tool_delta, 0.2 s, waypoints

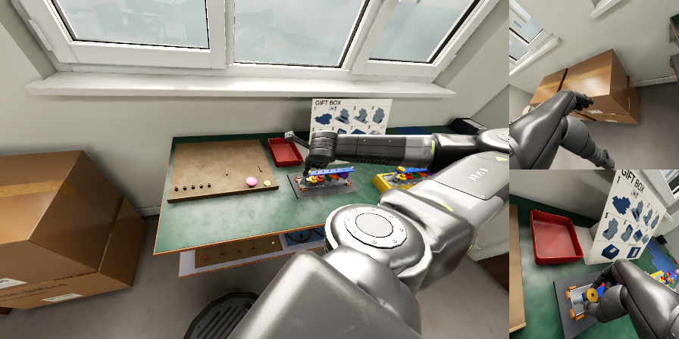R 253 462 444, -1 100 1, 54 0 84, 11, tips 15 29 125, 15 65 125, 7 44 65, -10 42 58, -22 41 53. L -447 311 16, 0 100 0, 71 0 -70, 96, tips 15 12 123, 21 -106 124, 4 -106 125, -13 -107 122, -28 -104 102. Base. Head -46 41. Camera 559, 7 73 68, 99 -10 0

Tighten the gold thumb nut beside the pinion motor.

R499501500499499557489t501510497i501491498m500501498r500500498l500500499 L500500500 B500500500
